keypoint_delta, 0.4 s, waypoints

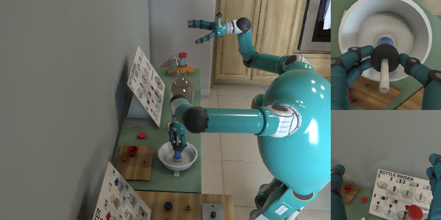R 129 778 1739, -98 7 -17, -18 -16 97, 126, tips 0 -75 146, 12 74 147, -12 74 147. L 47 1178 1400, 0 100 0, 45 0 -89, 37, tips 0 27 145, 12 -26 147, -12 -27 146. Base. Camera 1269, -1 57 82, 100 1 0

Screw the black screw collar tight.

R500500500 L500500499504500496496500502t500502500i500498500m500498500
